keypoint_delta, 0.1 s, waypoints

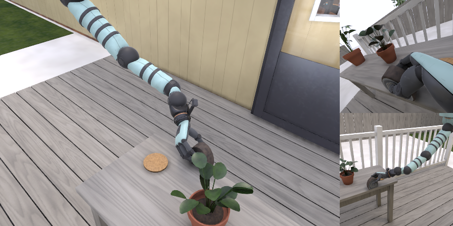R 119 699 675, 70 50 -50, -58 0 -82, 32, tips 14 24 124, 23 72 125, 5 71 125, -13 70 122, -32 68 109. Camera 764, 0 61 79, 100 -1 0

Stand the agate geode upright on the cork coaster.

R501476500490499488507499512t506540483i498477493m500487496r501493498l500499500
